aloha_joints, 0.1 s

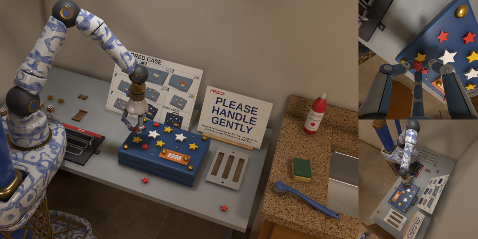R joints 17 36 -50 115 32 47 -8, 267 -345 151, -7 0 -100, 22 -98 -1, 19, tips 0 -18 146, 15 8 147, -16 9 147. Torso joints 581. Base. Camera -899 -744 1215, 76 15 -63, 26 -96 9
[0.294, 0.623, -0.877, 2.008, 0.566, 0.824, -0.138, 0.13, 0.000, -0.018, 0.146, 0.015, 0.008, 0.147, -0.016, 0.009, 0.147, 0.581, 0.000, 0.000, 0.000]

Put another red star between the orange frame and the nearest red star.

[0.456, 0.711, -0.870, 1.887, 0.600, 0.875, -0.138, 0.03, 0.000, -0.014, 0.145, 0.010, 0.004, 0.144, -0.011, 0.006, 0.146, 0.581, 0.000, 0.000, 0.000]
